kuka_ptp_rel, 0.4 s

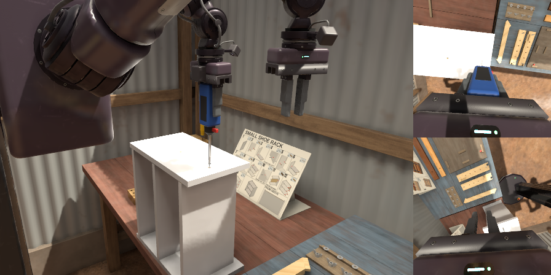R joints 145 48 -130 109 -83 33 -115, 445 -269 572, 0 1 -100, -97 25 0, 20. L joints 132 5 -109 103 -65 36 13, 394 -46 534, 2 0 -100, 7 -100 0, 42. Torso joints 931. Base. Camera -38 -684 711, 52 79 -31, 84 -55 1

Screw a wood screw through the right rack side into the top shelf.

L: PTP_REL {A1 -0.18, A2 -0.14, A3 -0.04, A4 -0.04, A5 0.07, A6 -0.18, A7 0.10}
L: GRIP(31.6)
